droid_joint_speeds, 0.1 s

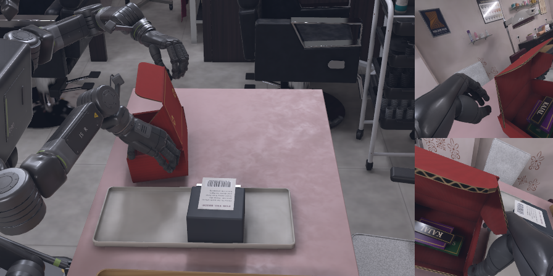R joints 103 51 -81 125 69 -76 85, 470 -111 83, -5 31 -95, 100 -4 -7, 83, tips 15 -5 124, 21 94 125, 4 93 125, -12 94 122, -27 94 107. L joints 82 69 -55 127 73 -43 42, 489 150 172, 30 -49 -82, -79 35 -50, 7, tips 15 -38 124, 21 -61 126, 4 -58 126, -12 -60 122, -28 -61 109. Torso joints 185. Base. Camera 709 -1306 908, -7 84 -54, 100 7 -3

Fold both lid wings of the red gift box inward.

[0.07, 0.02, 0.13, -0.13, 0.35, -0.02, -0.19, 0.26, 0.000, 0.000, 0.000, 0.000, 0.000, 0.000, 0.000, 0.000, 0.000, 0.000, 0.000, 0.000, 0.000, 0.000, 0.000, 0.00, 0.01, 0.00, 0.02, -0.01, 0.00, 0.01, 1.00, 0.001, -0.016, 0.002, 0.000, 0.022, 0.000, 0.000, 0.026, 0.000, 0.000, 0.025, 0.000, -0.001, 0.032, 0.000, 0.000, 0.000, 0.000, 0.00]
